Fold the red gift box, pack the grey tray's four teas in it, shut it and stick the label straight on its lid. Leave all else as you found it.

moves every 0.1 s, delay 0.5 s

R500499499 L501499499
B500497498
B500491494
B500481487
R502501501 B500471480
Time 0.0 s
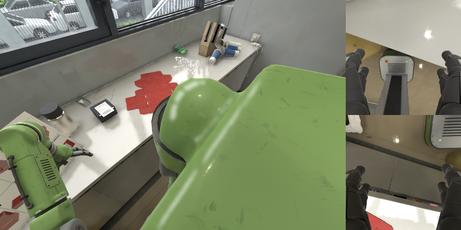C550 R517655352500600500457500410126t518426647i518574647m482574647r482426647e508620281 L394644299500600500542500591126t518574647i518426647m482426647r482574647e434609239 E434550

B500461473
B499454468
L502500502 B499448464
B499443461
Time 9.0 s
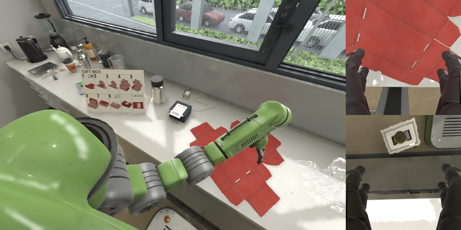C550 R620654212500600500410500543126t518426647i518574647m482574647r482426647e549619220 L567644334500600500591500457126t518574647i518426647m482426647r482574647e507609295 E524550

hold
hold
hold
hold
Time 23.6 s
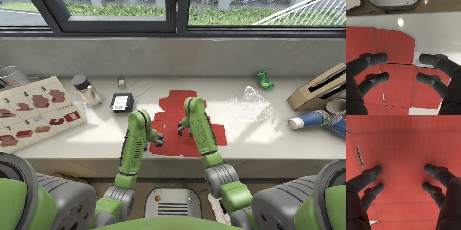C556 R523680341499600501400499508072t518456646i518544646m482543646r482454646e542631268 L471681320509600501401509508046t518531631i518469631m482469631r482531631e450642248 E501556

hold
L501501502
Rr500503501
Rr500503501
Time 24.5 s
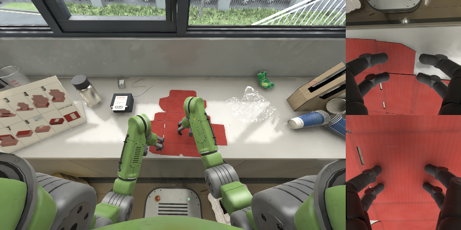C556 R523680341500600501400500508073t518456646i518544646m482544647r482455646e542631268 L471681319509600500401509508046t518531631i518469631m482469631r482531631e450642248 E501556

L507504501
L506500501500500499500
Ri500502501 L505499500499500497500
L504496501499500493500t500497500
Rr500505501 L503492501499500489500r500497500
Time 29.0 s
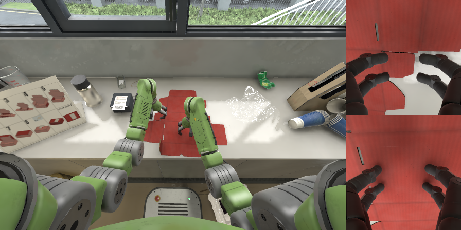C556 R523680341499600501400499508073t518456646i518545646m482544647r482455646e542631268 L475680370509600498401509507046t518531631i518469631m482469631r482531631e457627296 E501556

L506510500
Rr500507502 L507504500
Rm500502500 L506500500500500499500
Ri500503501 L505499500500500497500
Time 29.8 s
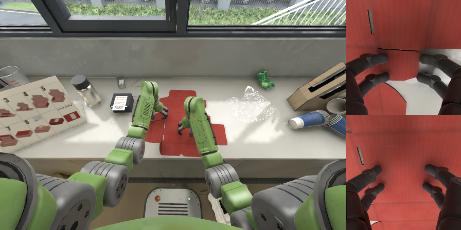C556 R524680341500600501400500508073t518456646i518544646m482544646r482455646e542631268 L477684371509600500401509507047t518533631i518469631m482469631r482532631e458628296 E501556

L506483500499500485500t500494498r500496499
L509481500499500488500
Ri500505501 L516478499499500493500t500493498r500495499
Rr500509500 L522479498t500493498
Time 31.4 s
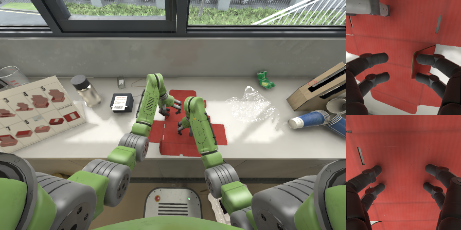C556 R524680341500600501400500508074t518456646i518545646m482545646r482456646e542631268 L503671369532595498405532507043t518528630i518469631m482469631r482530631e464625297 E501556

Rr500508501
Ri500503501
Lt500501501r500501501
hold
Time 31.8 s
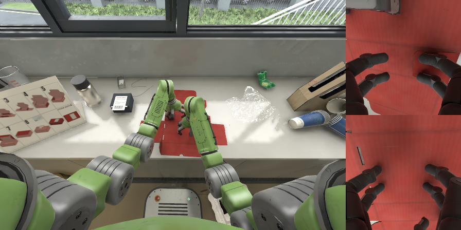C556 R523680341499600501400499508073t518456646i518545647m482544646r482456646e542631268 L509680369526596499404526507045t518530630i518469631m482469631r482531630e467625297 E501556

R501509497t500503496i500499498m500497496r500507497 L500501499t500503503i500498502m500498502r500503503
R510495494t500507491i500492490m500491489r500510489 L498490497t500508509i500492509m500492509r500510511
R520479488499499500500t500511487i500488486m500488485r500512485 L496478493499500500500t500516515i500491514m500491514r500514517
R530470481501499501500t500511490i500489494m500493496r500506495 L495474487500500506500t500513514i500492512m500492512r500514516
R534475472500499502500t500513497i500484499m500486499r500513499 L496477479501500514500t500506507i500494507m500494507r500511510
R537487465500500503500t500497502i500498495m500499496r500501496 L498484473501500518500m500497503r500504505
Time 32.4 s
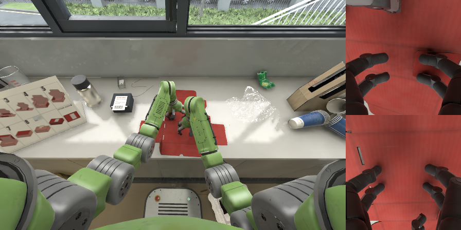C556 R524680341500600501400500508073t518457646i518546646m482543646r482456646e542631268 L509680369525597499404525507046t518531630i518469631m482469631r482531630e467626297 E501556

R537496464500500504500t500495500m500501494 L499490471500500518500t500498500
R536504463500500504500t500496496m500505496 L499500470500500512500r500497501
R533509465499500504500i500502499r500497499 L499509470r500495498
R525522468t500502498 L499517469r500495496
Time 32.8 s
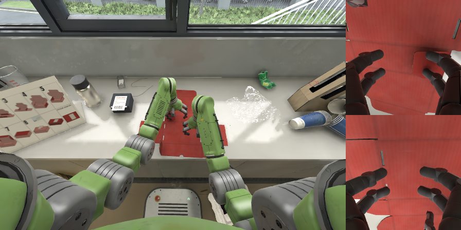C556 R534672333498600500400498507044t518471634i518531637m482531636r482469636e546629258 L507672363517599500402517507072t519546647i518458645m482457645r482548649e469626292 E501556

R515531474t500501499 L500519472
R506525484 L500519481
R502510494 L500516492r500500499
R500501499 L500516499
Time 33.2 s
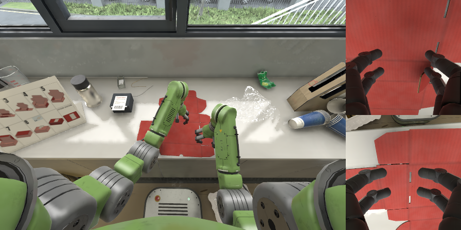C556 R548672319491600501401491507048t518468632i518531631m482531631r482469630e547630244 L506671352500600501400500507072t519544647i518456646m482456646r482548650e470629285 E501556

L500515500
L499512499
Li500499501
hold
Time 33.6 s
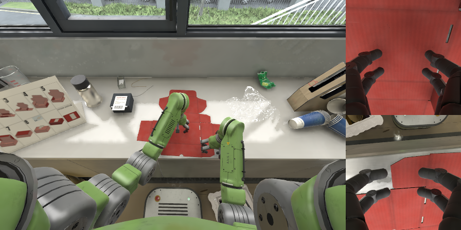C556 R552681312491600500401491507046t518469631i518531631m482531631r482469631e547633237 L506679344500600501400500507072t519544647i518456646m482456646r482544647e468633279 E501556

Lm500499501r500498501
hold
Li500498502
R500501501 Lr500497502
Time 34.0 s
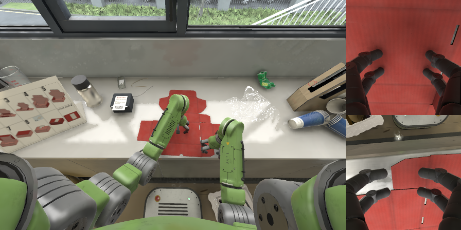C556 R552681313491600501401491507046t518469631i518531631m482531631r482469631e547633238 L507680346500600502400500507072t519545647i518457646m482456646r482546646e469634281 E501556

R500501502
Lm500498500
Lt499499500i500497501m500498500r500497501
hold
Lt500499500r500496501
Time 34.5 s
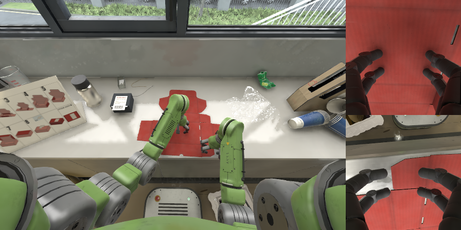C556 R552681313491600500401491507046t518469631i518531631m482531631r482469631e547633238 L507680346501600501400501507072t519545647i518457646m482456647r482546646e469634280 E501556

R499504501 Lt500499500
R499510500
R497511500
R494507500 Li500496502
R493502501 Lr500496502
R495500501500500502500 Lr500495502
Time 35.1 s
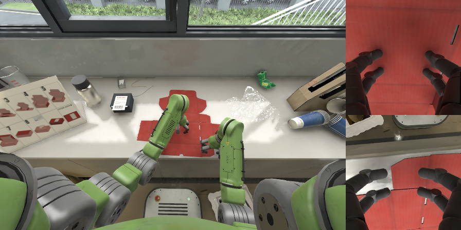C556 R552681313491600500401491507046t518469631i518531631m482531631r482469631e547633238 L507680346501600501400501507072t518544647i518456646m482455647r482545646e469634280 E501556

R497497501500500505500 Lm500501500
R498494501500500509500 Lm500501500
R498490502501500512500t500503499r500503499 Lt500501500i500495501
R498487502501500515500t500504499 Li500494501r500494501
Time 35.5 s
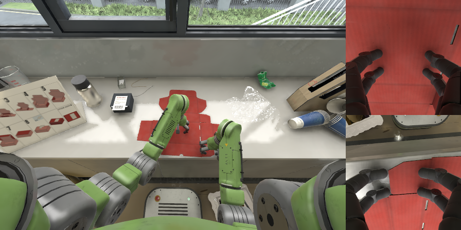C556 R551684313491600500401491507047t518468631i518531631m482531631r482469631e547634237 L507680346501600501400501507072t518544647i518456646m482455647r482545646e469634280 E501556

R496484502500500516500
R494482502500500514500t500506498r500504499
R489479502500500510500r500505499 Lr500493501
R482478502t500507498 Li500493501
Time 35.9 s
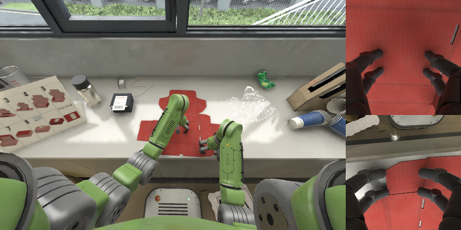C556 R550682313483599501402483507049t518466632i518531631m482531631r482467631e547633238 L507680346501600502400501507070t518544647i518457647m482455647r482546647e468634280 E501556

R475481502500499501500r500505500
R469485503499499498500t500506500 Lr500492501
R466492503499500498500 Li500492501
R465501503r500499503
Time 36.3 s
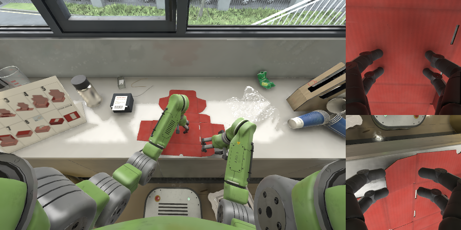C556 R548675313465594503407465507049t518466631i518531631m482531631r482467630e546631240 L507680346501600502400500507071t518544647i518457647m482455647r482546647e468634281 E501556

R467510503t500499502 Lr500493501
R468517503499499500500t500496503r500494504
R471521502499500499500t500495502r500494503
R475522502500500497500t500496501r500497500
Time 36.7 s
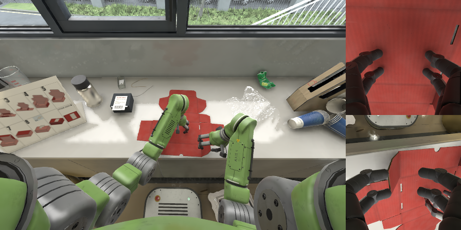C556 R539667314466594503406466506042t518473629i518531631m482531631r482473628e547630240 L507680346501600502400501507072t518544647i518456647m482455647r482545647e469634281 E501556

R480524502500500496500r500498500 Li500494501
R485525502500500496500t500499500 Lr500494501
R491520502500500497500r500499500
hold
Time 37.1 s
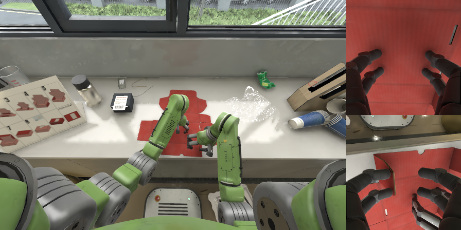C556 R526670314468595502406468506043t518472630i518531631m482531631r482471631e548634240 L507680346501600502400501507073t518544647i518455647m482455647r482544647e469634280 E501556

R502494501500500501500r500499500
R508474500500500504500 Li500494501
R515459496 Lr500494501
R519459486500500500500
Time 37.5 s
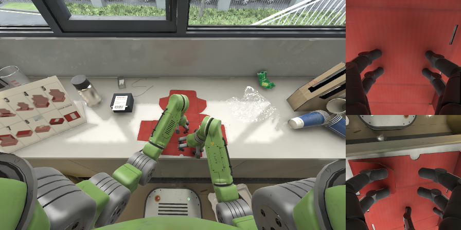C556 R519680315474596501404474507046t518469631i518531631m482531631r482469631e549637241 L507680346501600502400501507073t518544647i518455647m482455647r482544647e469634280 E501556

R518472473499500500500
R514488460499500503500
R509508461499500506500r500501501
R506527473499499505500
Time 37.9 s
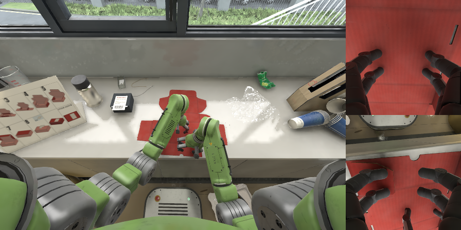C556 R521674314472596502404472507046t518469631i518531631m482531631r482468630e549635240 L507680346501600501400501507073t518544647i518455647m482455647r482544646e469634280 E501556

R504530491499499503500
R503517506
R502501514 Lr500495501
R501489516
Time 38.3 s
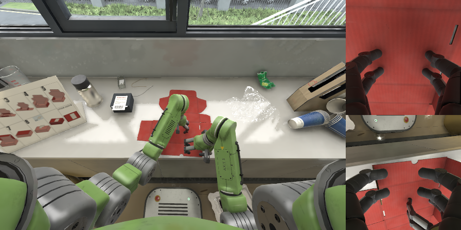C556 R527664302469595503405469507046t518469631i518531631m482531631r482468630e549632226 L507680346501600502400501507073t518544647i518455647m482455647r482544646e469634280 E501556

R501483519
R502480524
R503482531498499500500r500500499 Li500495501
R502485538495498500500e501484546 Le499504497
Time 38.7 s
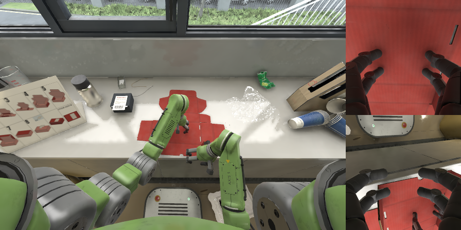C556 R528673299466594502406466506046t518469631i518531631m482531631r482469631e548634225 L507680346501600502400501507073t518544647i518455647m482455647r482544646e469634280 E501556

R502491540492497500500e501478550 Le499505497
R503497537491496501500e501476548 Le499505497
R503502533491496501500r500498501e501479544 Le499505497
R502506529491496501500e501481541 Le499505497
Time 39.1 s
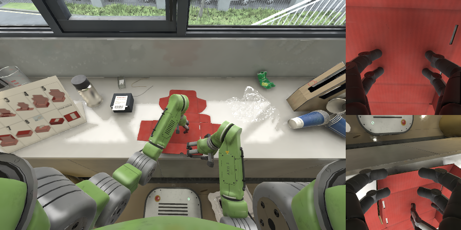C556 R528666306466594502406466507046t518469631i518531631m482531631r482469631e548632236 L507680346501600502400501507073t518544647i518455647m482455647r482544647e469634281 E501556

R505500523496498500500e501482527 Le499505498
R511485514503500498500r500497502
R519481514508502496500
R527490524509503493500
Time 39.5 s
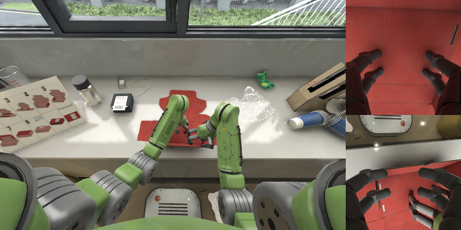C556 R530663320465593490406466507046t518469631i518531631m482531631r482470630e549624255 L507680346501600502400501507073t518544647i518456647m482455647r482544646e469635281 E501556

R533501535508503491500r500501500
R535506540507502490500r500501499e505500523
R533511541506501490500
R527517541504501492500
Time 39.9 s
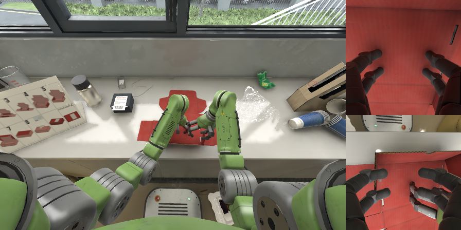C556 R533660328467594487406468506046t518469631i518531631m482531631r482468631e549617261 L507680346501600501400501507073t518545647i518456646m482456647r482545646e469635280 E501556

R520524541503501492500
R515530541502501492500
R509536537501500494500
R506542532501500496500
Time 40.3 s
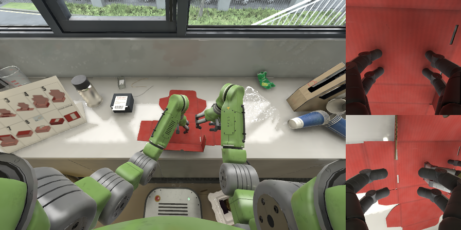C556 R546660341478598498403479506046t518469631i518531631m482531631r482468631e551617271 L507680346501600501400501507073t518545647i518456646m482456647r482545646e469635280 E501556

R503537522 Li500494501
R501520511
R500506503
hold
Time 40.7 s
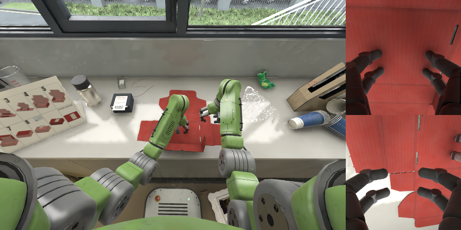C556 R555670358489599500401489507046t518469631i518531631m482531631r482469631e553619284 L507680346501600501400501507073t518545647i518456646m482456647r482545646e469635280 E501556

hold
hold
hold
hold
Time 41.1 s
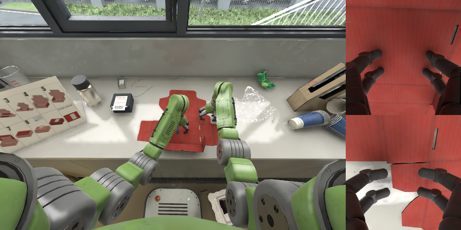C556 R556681365491600500401491506046t518469631i518531631m482531631r482469631e553621289 L507680345501600501400501507073t518545647i518456646m482456647r482545646e469635280 E501556

R500502500
Lr500494502
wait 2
R500506501500501500500
R498512501
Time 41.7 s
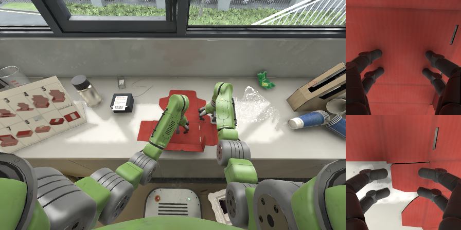C556 R556681365491600501401491506046t518469631i518531631m482531631r482469631e553621288 L507680346501600501400501507073t518545647i518456646m482456647r482545646e469635280 E501556

R495511501
R493505501 Li500493501
R494501501500500501500
R495500501500500503500
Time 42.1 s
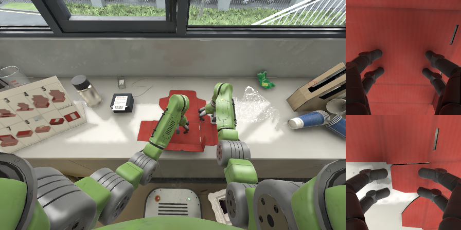C556 R556682365491600501401491507046t518469631i518531631m482531631r482469631e553621288 L507680346500600502400500507073t518545647i518456646m482456647r482545647e469635280 E501556

R496497501500500507500 Lr500493501
R497493500500500511500t500503499r500502500
R498489500500500514500t500504499r500503500
R497486500500500516500t500505498r500504499
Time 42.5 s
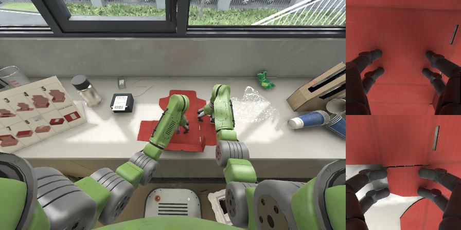C556 R554685365491600501401491507048t518467631i518531631m482531631r482468631e552622288 L507680346500600502400500507072t518545647i518456646m482456647r482545647e469635281 E501556

R495483501501500515500t500506498r500505499 Li500492501
R491480501501500512500t500507498
R484479501500500507500t500507498r500506500
R478480501t500508498r500506499 Lr500492500
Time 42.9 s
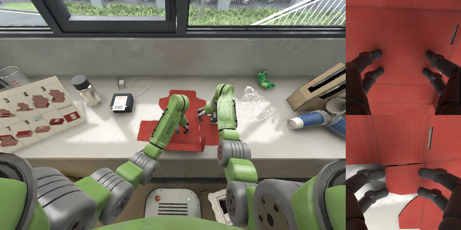C556 R553682365479598502403478507050t518465632i518531631m482531631r482466631e555621288 L507680346500600501400500506072t518545647i518456646m482456647r482545647e469635280 E501556

R471484502499500500500r500505500 Li500491501
R466489502499499498500
R465498502 Li500491501r500492501
R465506502499500500500t500500502r500497503 Lr500492501
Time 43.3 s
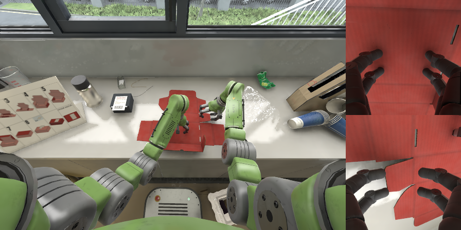C556 R551673366464593504407464507048t519467630i518531631m482531631r482468630e557620289 L506680346500600502400500506072t518545647i518457646m482456647r482545647e468635281 E501556

R467514502499500500500t500498503r500495504
R469521502499500499500t500496504r500492505
R473522503500500498500t500496501r500495501 Lt501501500
R477524502500500497500t500496501r500498500 Lr500493501
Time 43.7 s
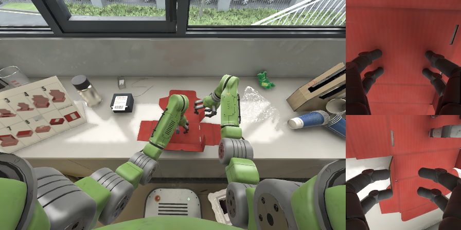C556 R540667366466594503406466506041t519474628i518531631m482531631r482475628e553619289 L507680346501600501400501507072t518544647i518455646m482455647r482544646e469635281 E501556

R482525501500500496500t500497500r500499499 Li500493501
R488523501500500496500
R494515500500500497500r500500499
R499503501 Lt499500500r500494501
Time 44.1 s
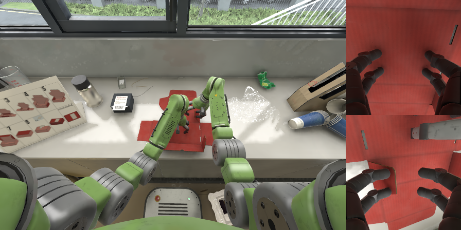C556 R528673367469595502405469507043t519472631i518531631m482531631r482469632e548621289 L507680346501600501400501507073t518544647i518455646m482456647r482544646e469635280 E501556

R506484500500500502500
R514464499500500503500t500500501 Li500493501
R526456497500500500500
R536464492499500496500 Lr500494502
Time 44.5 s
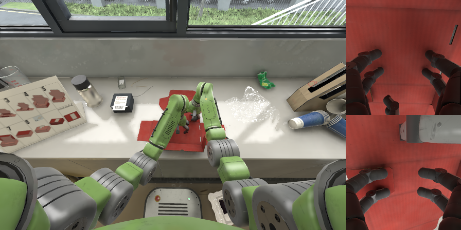C556 R522681368474597502404474507046t519469630i518531631m482531631r482469630e545622290 L507680346501600502400501506073t519545647i518455646m482456647r482544646e469635281 E501556

R546479488499500495500
R552492485499500495500 Li500494501
R554500483499500496500e516496485 Le498503498
R554503481499500496500
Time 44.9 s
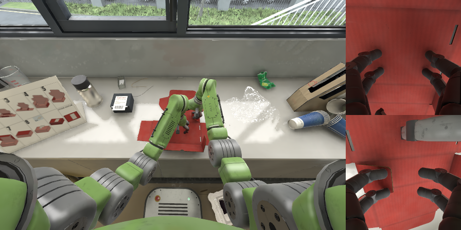C556 R528670366473596502404473507046t518469631i518531631m482531631r482469630e547620289 L507680346501600501400501506073t518544647i518455646m482456647r482544646e469635280 E501556

R551508477499500495500
R546513472499500495500
R541518467499500494500
R537524464499500494500
